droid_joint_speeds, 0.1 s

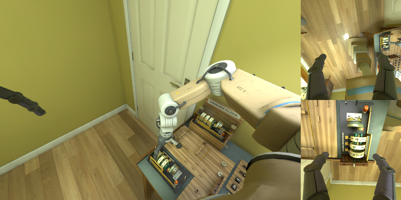R joints 85 33 -121 101 -58 -9 53, 335 -270 116, -3 -1 -100, -22 98 0, 116, tips 0 -66 146, 0 67 147. L joints 148 3 -132 80 -68 63 -113, 400 161 530, 0 0 -100, 0 -100 0, 126, tips 0 75 146, 0 -74 147. Torso joints 667. Base. Head -30 40. Camera 90 -43 738, 66 -38 -65, -50 -87 0

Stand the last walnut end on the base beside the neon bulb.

[0.02, 0.57, -0.21, 0.77, -0.04, -0.31, 0.09, 0.07, 0.000, 0.000, 0.000, 0.000, 0.000, 0.000, 0.01, -0.02, -0.03, -0.03, -0.01, 0.04, -0.03, 0.00, 0.000, 0.000, 0.000, 0.000, 0.000, 0.000, -0.008, 0.000, 0.000, 0.00, 0.00, 0.00]
